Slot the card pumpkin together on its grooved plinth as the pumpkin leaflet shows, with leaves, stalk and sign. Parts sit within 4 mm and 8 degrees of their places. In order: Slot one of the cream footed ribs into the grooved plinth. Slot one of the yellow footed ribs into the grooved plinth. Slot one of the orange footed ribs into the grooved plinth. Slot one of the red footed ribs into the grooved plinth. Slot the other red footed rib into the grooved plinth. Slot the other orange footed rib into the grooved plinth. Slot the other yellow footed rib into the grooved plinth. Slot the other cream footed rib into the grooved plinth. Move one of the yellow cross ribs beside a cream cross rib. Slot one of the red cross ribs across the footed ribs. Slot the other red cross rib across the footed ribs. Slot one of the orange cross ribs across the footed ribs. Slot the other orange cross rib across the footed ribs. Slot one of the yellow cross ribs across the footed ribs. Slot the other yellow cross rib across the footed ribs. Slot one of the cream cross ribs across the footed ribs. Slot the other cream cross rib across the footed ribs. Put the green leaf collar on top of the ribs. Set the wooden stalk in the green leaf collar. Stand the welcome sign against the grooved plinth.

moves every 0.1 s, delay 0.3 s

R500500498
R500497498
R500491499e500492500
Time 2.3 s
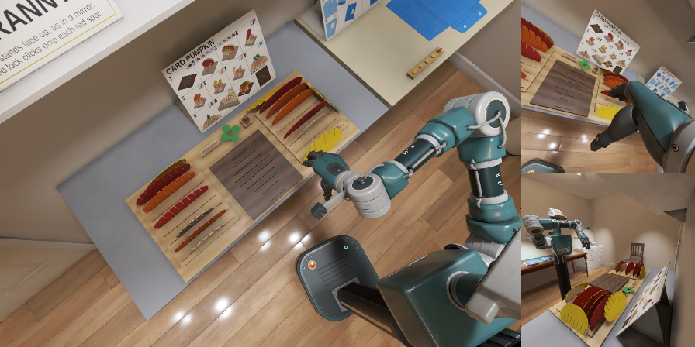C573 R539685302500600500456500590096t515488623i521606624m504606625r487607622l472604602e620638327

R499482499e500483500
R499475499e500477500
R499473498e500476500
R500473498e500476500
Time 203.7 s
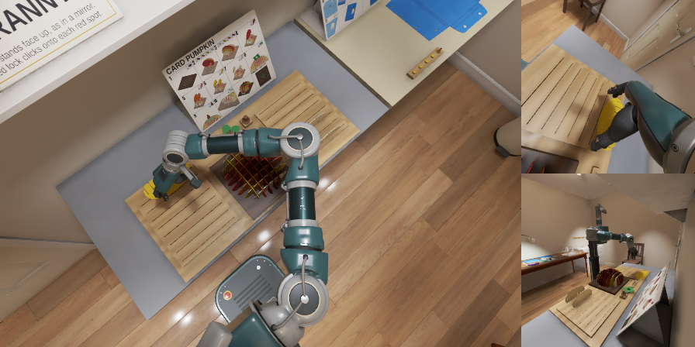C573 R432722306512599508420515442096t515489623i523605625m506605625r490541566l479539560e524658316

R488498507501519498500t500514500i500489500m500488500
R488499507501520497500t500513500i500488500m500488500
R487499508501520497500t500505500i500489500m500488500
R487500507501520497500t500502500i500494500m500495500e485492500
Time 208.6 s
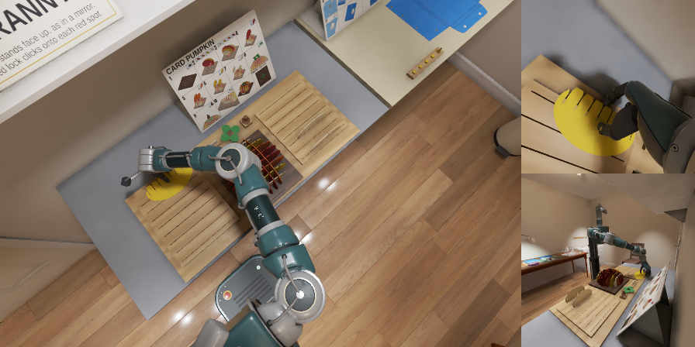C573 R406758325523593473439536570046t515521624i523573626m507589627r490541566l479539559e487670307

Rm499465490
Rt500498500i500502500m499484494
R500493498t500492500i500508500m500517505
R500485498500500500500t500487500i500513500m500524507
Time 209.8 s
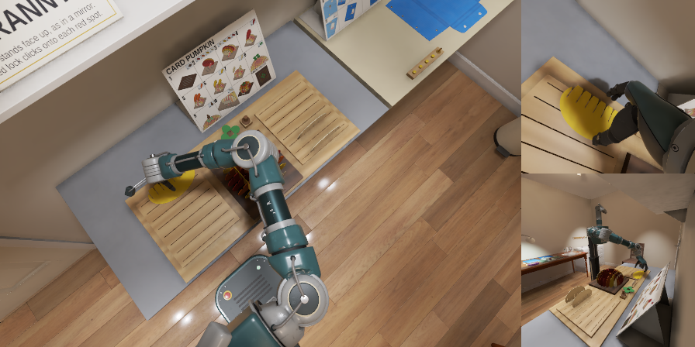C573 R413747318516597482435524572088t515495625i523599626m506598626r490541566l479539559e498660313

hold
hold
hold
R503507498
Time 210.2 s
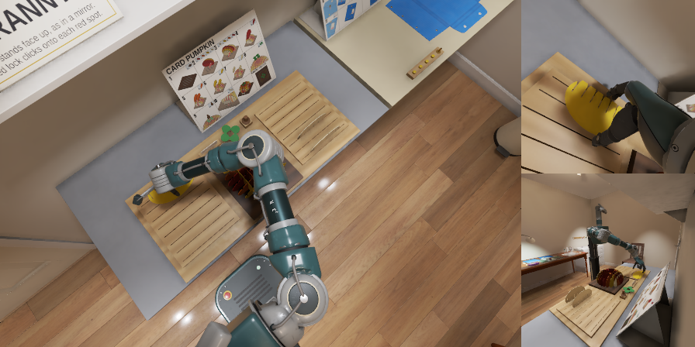C573 R414751315513598485434520573089t515495625i523599626m506599625r490541566l479539559e500662313

R505514498500501500500
R505518498
R503514498
R501509497
R501503498500500499500
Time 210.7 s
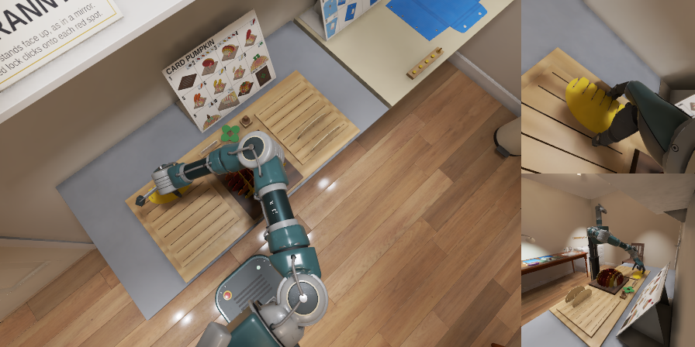C573 R416754315513598485435520573089t515495625i523599626m506599625r490541566l479539559e501664313

hold
hold
hold
R498500501t500504500i500497500m500496500
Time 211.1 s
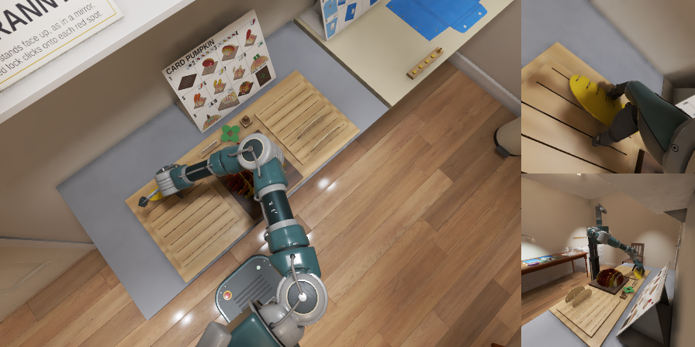C573 R416758314514598484435521573090t515495625i523599626m506599625r490541566l479539559e500666313

R497500502t500510500i500491500m500490500e495499499
R497500502t500511500i500489500m500488500e495499499
R497500501t500510500i500490500m500488500e496501499
R498500501t500510500i500490500m500488500e497502499
R498501500t500510500i501500500m500496500e498501499
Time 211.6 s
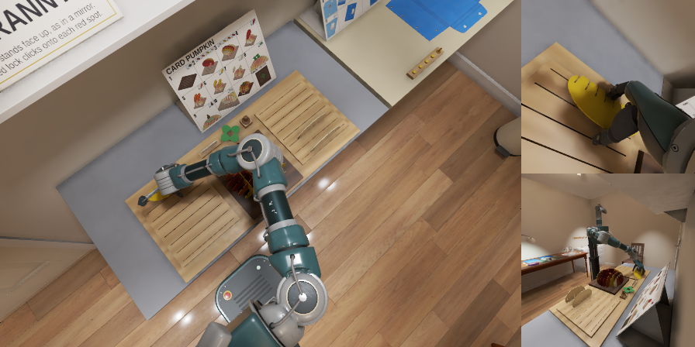C573 R416758315514598484435521573082t515499625i523595626m506596625r490541566l479539559e500666312

R498501500t500510500i500504500m500502500
R498502500t500501500i500499500m500498500
R498502501t501501500m500497500r500500498l500501498
R498500502t500498500i500495500m500495500r500500497l500500498
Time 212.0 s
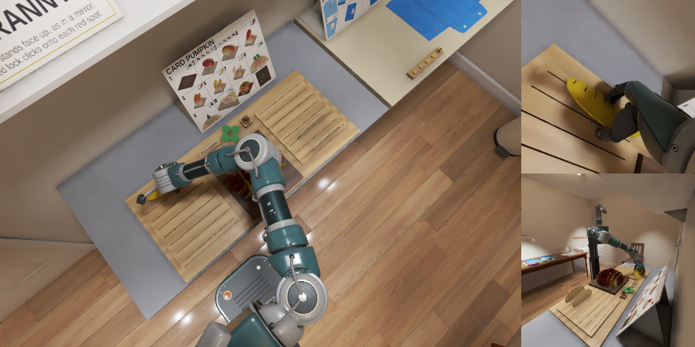C573 R415758317514598484435521573060t515511625i524585626m506585625r490541566l479539559e499666312

R498500501t500504499i500495499m500494499l500500497
R498500501t500506499r500500497l500500498
R498497501500500501500i500495499m500495499l500501498
R498494501t500504500i500495500m500495500r500501498
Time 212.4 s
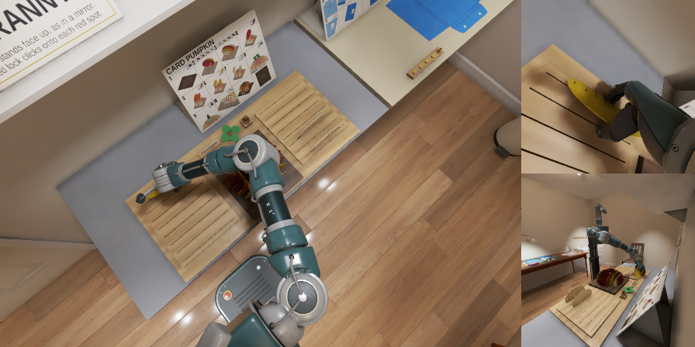C573 R414758317514598484435521573056t515513625i524585626m506584625r490541564l479539558e498666312

R498490501501500501500t500504500i500495500m500495500
R498487501502500501500t500505500i500495500m500495500
R499486501503500502500t500507499i500495500m500495500r500500499l500500499
R499489500t500501501i500497501m500497501r500499505l500499505
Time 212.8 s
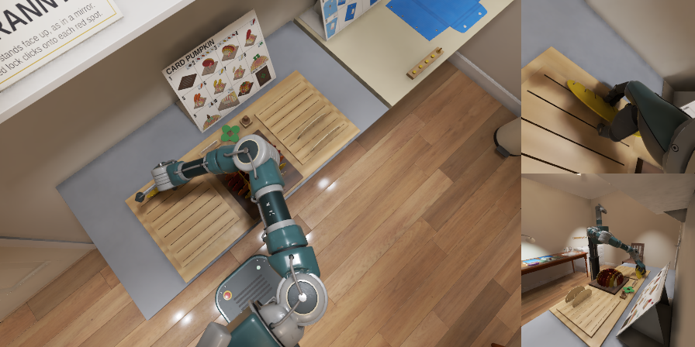C573 R413757318513598484435520573045t515519624i524579625m506579624r490541561l479540555e498666312

Rt500505501i500493501m501493501
Rt500508501i500489501m501489501
Rt500502500i500498500m500498500
Rt500509498i500495499m500495499r500500499l501500498
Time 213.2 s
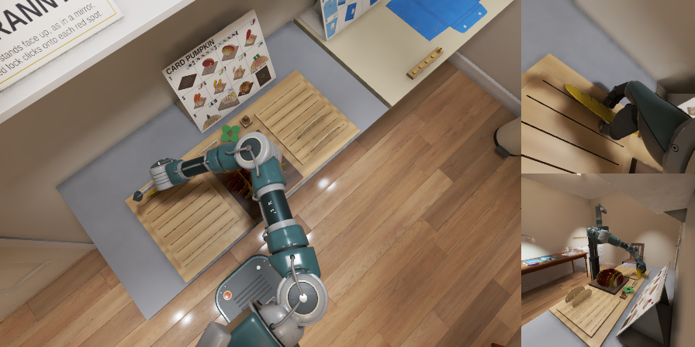C573 R412753319511599487435517574034t515525624i524573625m506573625r490541561l478540555e499664313

R500497499t500501500i500496500r500500501l501500500
R499493500502500501500t500501499i500497499m500498499r500500501
R498489501503500502500t500505499i499496499m500497499r500500499l500500499
R497490501502500502500t500500501i500498500m500499501r499500500l499500500
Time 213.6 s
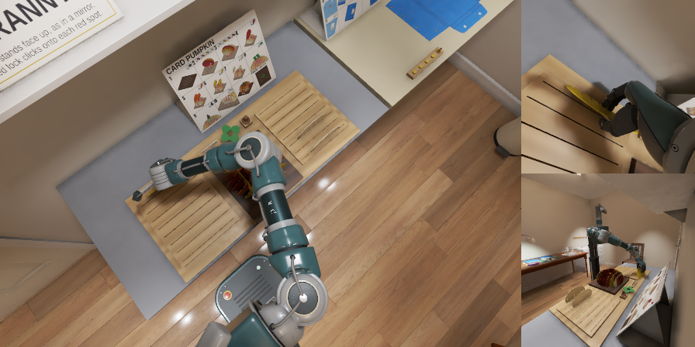C573 R412752319511599487435517574023t515529624i524567626m506567625r490540566l478539560e499664313

R498491501502500502500t500500501i500499500m500500501l499500500
R498493500502500502500t500504498i500496499m500497499r500500499l500500499
R498493500502500502500t499500500i501500500m500499500r500500501l501500500
R498493501502500502500t500499500i500501500m500499500
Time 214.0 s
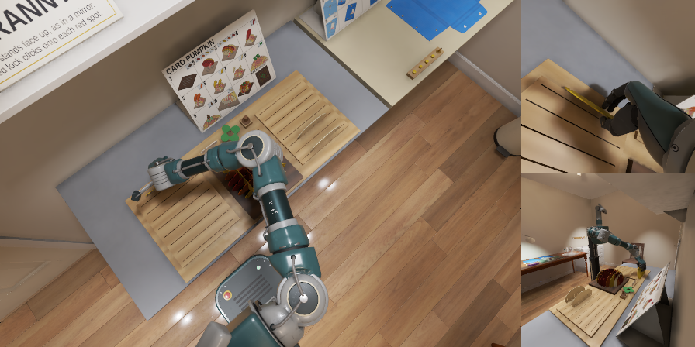C573 R411749320509599490434514574013t515534624i523562625m507562625r490540565l479539559e500662313

R498493501502500502500i500502501r500500501
R498494501502500502500
R498495502502500501500
R496495503
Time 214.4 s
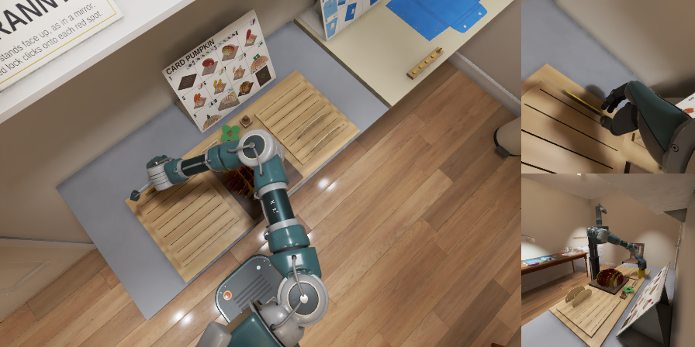C573 R410746321506600492434510574013t515533624i524561625m507561625r490540566l479539559e501662313

R494494505
R493494505
R495495505
hold
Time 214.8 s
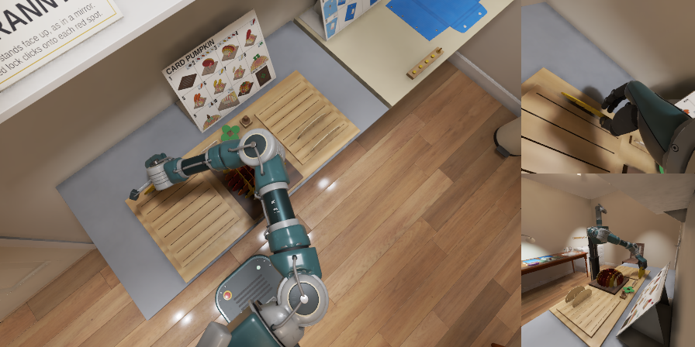C573 R409744322504600494434507575014t515532624i523562626m507562625r490540566l479539559e501661313

hold
hold
Rt500504500i500495500m500495500
hold
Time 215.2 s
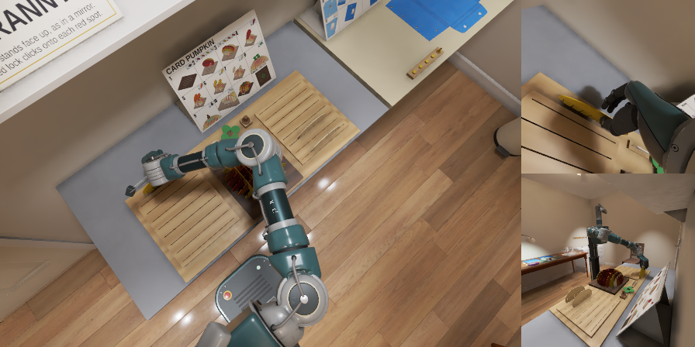C573 R407743325505600494434507575014t515532624i523562626m507562625r490540566l479539559e500660313

Rt500504500i500494500m500495500
Rt500504500i500494500m500495500
Ri500494500m500495500
Rt500504500m500495500
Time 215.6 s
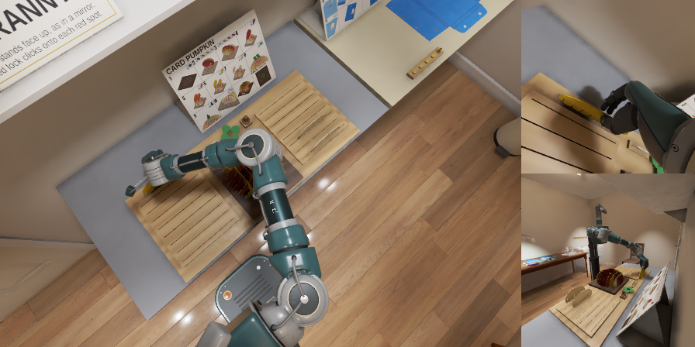C573 R407743325504600494434507575007t515535624i524557626m507557625r490540566l479539559e500660313

Rt500501500m500499500
Rt500505498i499497498m499499498r500500499
Rt501511496i499494497m499496497r500500497l500500498
Rt501514495i498493497m499494497l501500497
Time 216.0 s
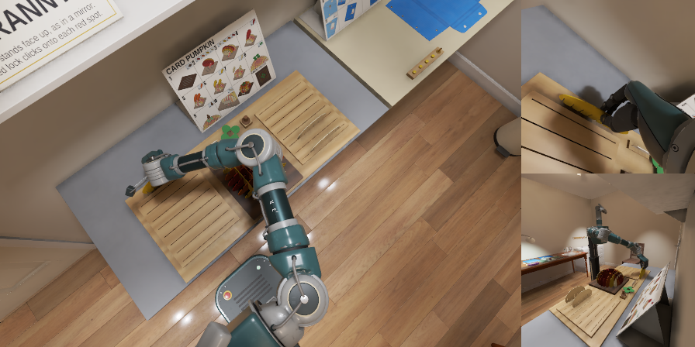C573 R407743325504600494434507575000t515537625i524552626m507552626r490540566l479539559e500660313

Rr500500497
R500495499r500500497l501501497
R500488499r500500497e501493501
R499478499r500500497l500500498e501485501
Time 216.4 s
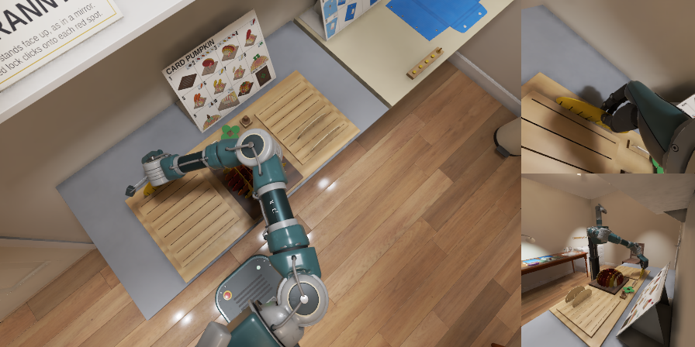C573 R407743325504600494434507575000t515539624i524551625m506552625r490540563l479539557e500660313

R500468498r500500497l500500498
R499459498
R500455498r500501497l500501498
R499454499
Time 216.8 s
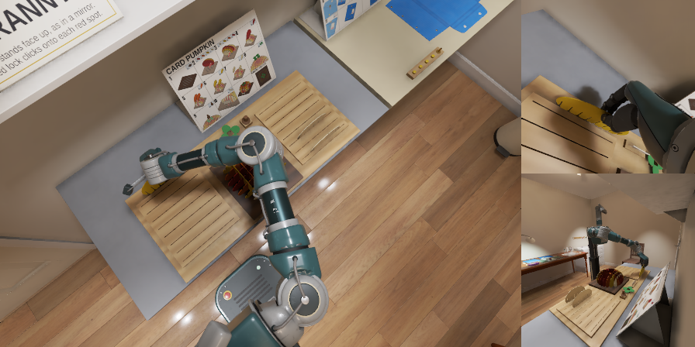C573 R407737325504600494434507575000t515539624i523551625m506552625r490540560l479540554e500657313

R500460499e505481500
R500472498r500501499l500501499e502484499
R500486498
hold
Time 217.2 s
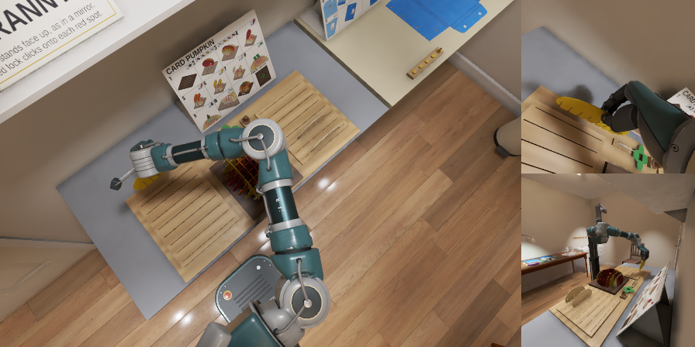C573 R407719325504600495434507575000t515539624i523551625m506552625r490541557l479541552e503649314

Rr499501499
hold
B499498500
B496491500
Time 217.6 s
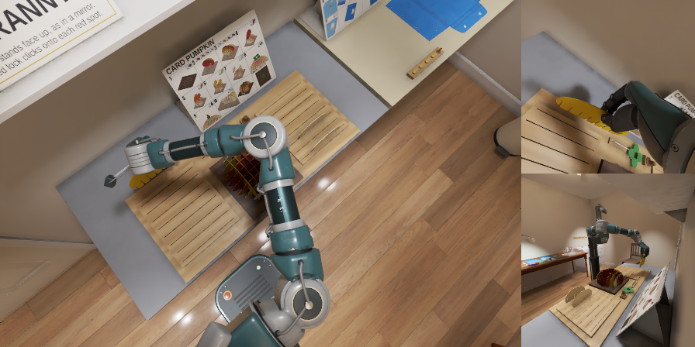C573 R407714325505600495434507575000t515539624i523551625m506552625r490541557l478541551e504645314

B491481500
B486470500
B482461500
B479454500
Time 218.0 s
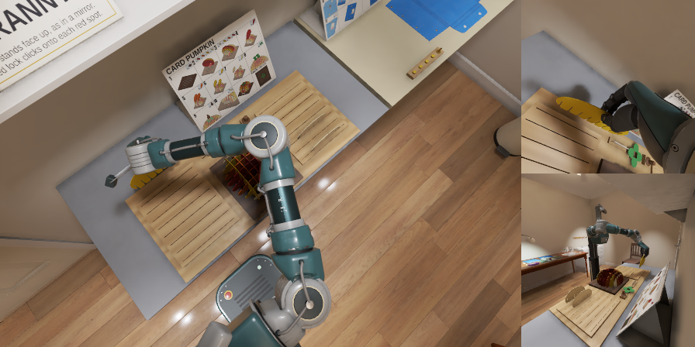C573 R409714325505600495434507574000t515539624i523551625m506552625r490542556l478542551e505645314

B477450500
B476449500
B477450500
B478453500
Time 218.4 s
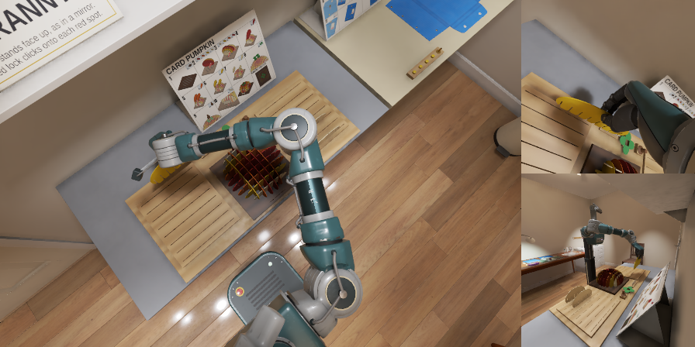C573 R427714330505600495434507575000t515539624i523551625m506552625r490542556l478542551e521644319

B481458500
B484466500
B489475500
B494486500
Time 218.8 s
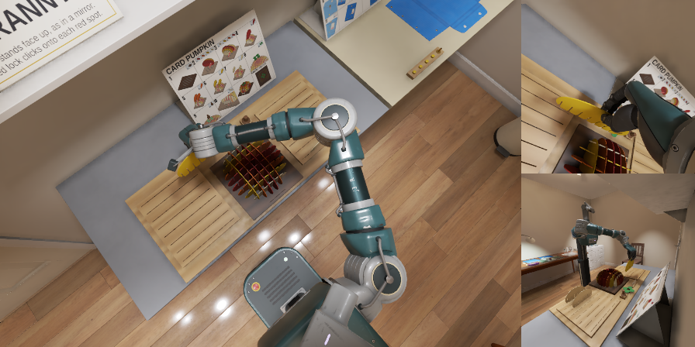C573 R448714336504600494434507574000t515539624i523551625m506552625r490542556l478542551e542645325

R498499498
hold
hold
hold
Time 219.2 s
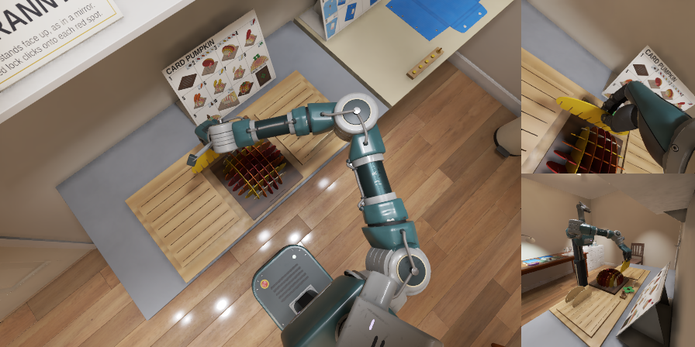C573 R458714339504600494434507575000t515539624i523551625m506552625r490542556l478542551e554645328

hold
hold
hold
hold
